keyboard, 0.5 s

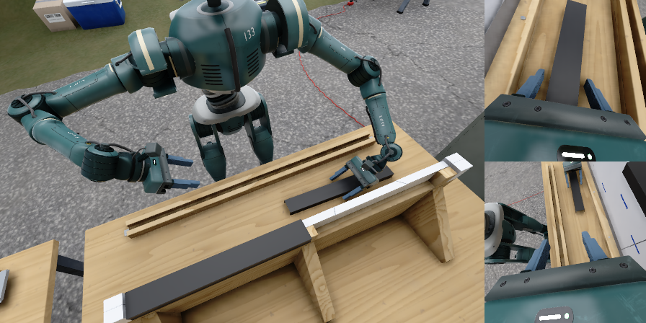R -179 494 316, 69 67 27, 36 1 -93, 62. L 307 782 407, -71 66 -25, -32 1 95, 77. Base. Camera 803, -7 82 57, 100 8 0

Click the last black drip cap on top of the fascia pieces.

L> a1 f1 x40
